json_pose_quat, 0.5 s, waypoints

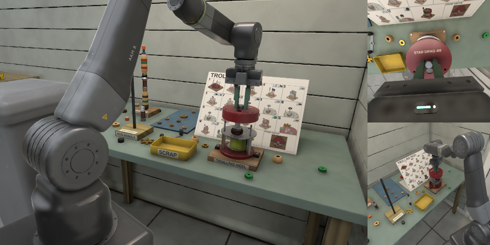R 626 -48 195, 0 0 -100, 29 -96 0, 20. Base. Camera -113 -454 417, 70 63 -33, 67 -74 2
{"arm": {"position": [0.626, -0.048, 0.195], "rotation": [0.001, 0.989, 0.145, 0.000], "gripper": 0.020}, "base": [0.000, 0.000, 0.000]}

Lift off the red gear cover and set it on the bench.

{"arm": {"position": [0.629, -0.082, 0.232], "gripper": 0.000}}
